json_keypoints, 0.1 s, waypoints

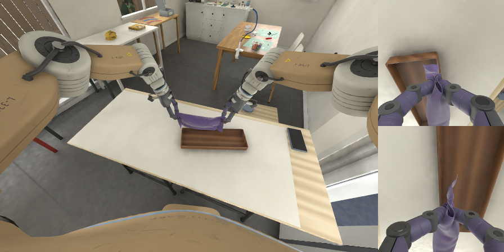R 535 -116 130, 4 34 -94, -100 0 -4, 0, tips 0 1 144, 0 17 144. L 533 107 130, 3 -34 -94, 100 -1 4, 0, tips 0 3 147, 0 -14 147. Base. Camera 95 8 598, 62 6 -78, 9 -100 0
{"right": {"points": [530.2, -156.7, 243.0, 544.6, -116.3, 130.5, 524.6, -116.4, 129.7], "thumb": [0.0, 0.5, 143.7], "index": [0.0, 16.6, 144.2]}, "left": {"points": [529.2, 148.3, 243.0, 543.3, 107.1, 130.7, 523.3, 107.2, 129.9], "thumb": [0.0, 2.6, 146.5], "index": [0.0, -13.9, 146.5]}, "base": [0.0, 0.0, 0.000]}

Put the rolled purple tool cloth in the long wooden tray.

{"right": {"points": [529.5, -156.8, 242.8, 544.4, -117.1, 130.1, 524.4, -117.1, 129.2], "thumb": [0.0, 16.6, 133.8], "index": [0.0, -9.2, 131.6]}, "left": {"points": [529.1, 147.2, 242.9, 543.4, 106.4, 130.5, 523.4, 106.6, 129.7], "thumb": [0.0, -19.8, 133.0], "index": [0.0, 19.2, 129.1]}, "base": [-1.2, -10.6, 0.007]}
